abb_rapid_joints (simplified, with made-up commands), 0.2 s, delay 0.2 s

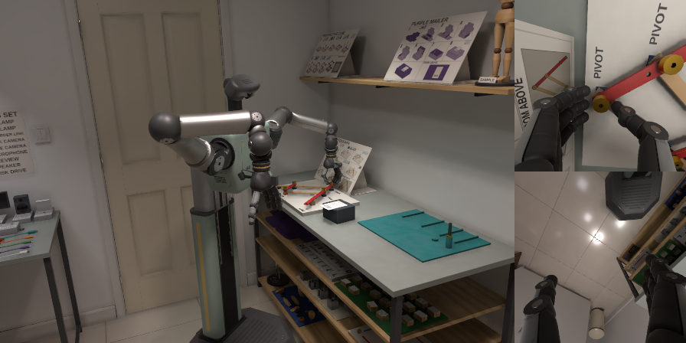R joints 163 60 -142 130 -84 33 55, 378 -346 296, 0 -1 -100, 0 100 -1, 126, tips 0 -75 145, 23 74 147, 0 74 147, -23 74 147. L joints 66 113 -87 90 -70 10 121, 197 718 75, 0 0 -100, -61 -80 0, 32, tips 0 26 145, 23 -23 147, 0 -24 146, -23 -24 146. Torso joints 713. Base. Camera 1055 -1448 800, -51 82 -27, 85 52 -5
T_ROB_R: MoveAbsJ [163.2,60.0,-142.4,129.5,-84.1,32.8,55.3], v10, fine, tool0;
T_ROB_R: g_MoveTo 126.1;
T_ROB_R: Set_thumb [0.0,-75.3,145.1];
T_ROB_R: Set_index [23.0,73.6,146.7];
T_ROB_R: Set_middle [0.0,73.6,146.7];
T_ROB_R: Set_ring [-23.0,73.6,146.7];
T_ROB_L: MoveAbsJ [65.8,113.5,-87.4,90.3,-70.0,9.6,121.5], v10, fine, tool0;
T_ROB_L: g_MoveTo 32.3;
T_ROB_L: Set_thumb [0.0,25.9,144.8];
T_ROB_L: Set_index [23.0,-23.3,146.6];
T_ROB_L: Set_middle [0.0,-24.1,146.4];
T_ROB_L: Set_ring [-23.0,-24.0,146.4];
Set_torso [713.1];
Set_base [0.0,0.0,0.0];

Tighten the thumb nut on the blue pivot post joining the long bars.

T_ROB_R: MoveAbsJ [163.1,60.1,-142.4,129.6,-84.0,32.8,55.4], v10, fine, tool0;
T_ROB_L: MoveAbsJ [68.7,113.2,-88.7,90.0,-71.5,8.4,159.5], v60, fine, tool0;
T_ROB_L: g_MoveTo 21.0;
T_ROB_L: Set_thumb [0.0,19.6,144.8];
T_ROB_L: Set_index [23.0,-16.9,146.6];
T_ROB_L: Set_middle [0.0,-18.1,146.4];
T_ROB_L: Set_ring [-23.0,-20.0,146.4];
